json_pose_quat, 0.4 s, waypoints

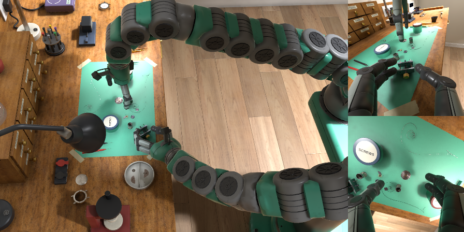R 837 -283 947, 8 -1 -100, 36 -93 4, 87, tips 0 -56 146, 12 48 147, -12 49 147. L 762 -138 923, 44 -81 -39, -90 -39 -20, 38, tips 0 28 146, 12 -27 146, -12 -27 146. Camera 789 461 1951, -10 -53 -84, -99 13 3
{"right": {"position": [0.837, -0.283, 0.947], "rotation": [0.012, 0.982, 0.183, 0.038], "gripper": 0.087, "thumb": [0.000, -0.056, 0.146], "index": [0.012, 0.048, 0.147], "middle": [-0.012, 0.049, 0.147]}, "left": {"position": [0.762, -0.138, 0.923], "rotation": [0.227, 0.665, -0.503, 0.503], "gripper": 0.038, "thumb": [0.000, 0.028, 0.146], "index": [0.012, -0.027, 0.146], "middle": [-0.012, -0.027, 0.146]}}

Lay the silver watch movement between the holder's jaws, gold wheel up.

{"right": {"position": [0.840, -0.282, 0.933], "rotation": [0.008, 0.983, 0.183, 0.031], "gripper": 0.056, "thumb": [0.000, -0.042, 0.141], "index": [0.012, 0.029, 0.130], "middle": [-0.012, 0.029, 0.130]}, "left": {"gripper": 0.019, "thumb": [0.000, 0.016, 0.142], "index": [0.012, -0.018, 0.144], "middle": [-0.012, -0.018, 0.144]}}
